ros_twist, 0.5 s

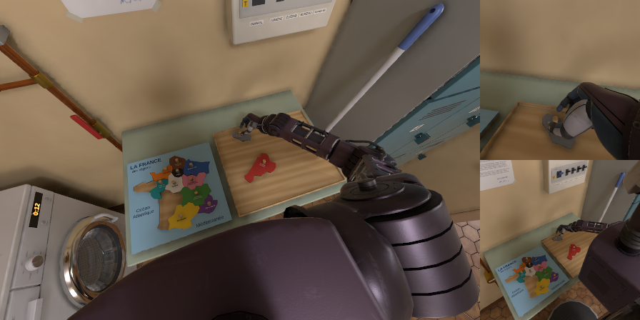R 526 -184 944, 14 57 -81, 97 -23 0, 12, tips 13 22 104, 13 57 105, 6 36 62, -8 34 55, -18 32 50. Camera 110 -25 1545, 43 -15 -89, -34 -94 0

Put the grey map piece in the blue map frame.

twist: {linear: {x: 0.003, y: -0.019, z: -0.018}, angular: {x: -0.01, y: 0.01, z: -0.04}}
gripper: {position: 0.012}
thumb: {thumb_x: 0.000, thumb_y: 0.000, thumb_z: 0.000}
index: {index_x: 0.000, index_y: 0.000, index_z: 0.000}
middle: {middle_x: 0.000, middle_y: 0.000, middle_z: 0.000}
ring: {ring_x: 0.000, ring_y: 0.000, ring_z: 0.000}
little: {little_x: 0.000, little_y: 0.000, little_z: 0.000}
